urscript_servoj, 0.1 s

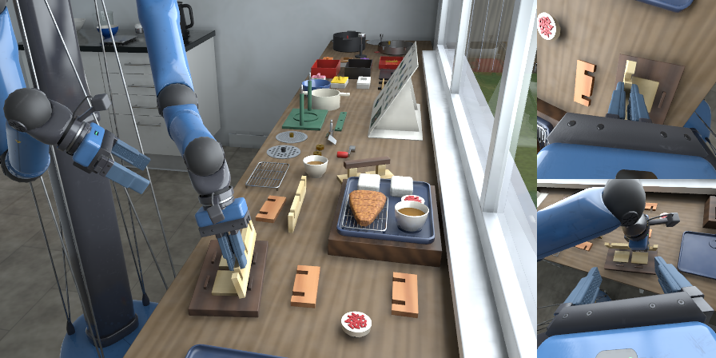R joints 12 3 130 46 -102 137, 487 -140 276, 44 63 -64, 82 -58 0, 94. L joints -28 35 60 -10 -79 157, 640 -46 91, 32 1 -95, -75 -61 -26, 11. Torso joints 786. Base. Camera 1272 -592 682, -63 64 -44, 72 69 -3
servoj([0.2067, 0.0566, 2.2617, 0.8095, -1.7838, 2.3829]) # right
rq_move(0) # right
servoj([-0.4954, 0.6039, 1.0521, -0.1660, -1.3783, 2.7346]) # left
rq_move(225) # left
set_torso([0.786])
set_base([0.000, 0.000, 0.0000])

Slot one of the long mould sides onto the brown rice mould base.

servoj([0.2257, 0.0616, 2.2613, 0.8195, -1.7985, 2.3764]) # right
servoj([-0.4966, 0.6004, 1.0497, -0.1667, -1.3735, 2.7364]) # left
rq_move(237) # left
set_base([0.000, 0.000, -0.0001])
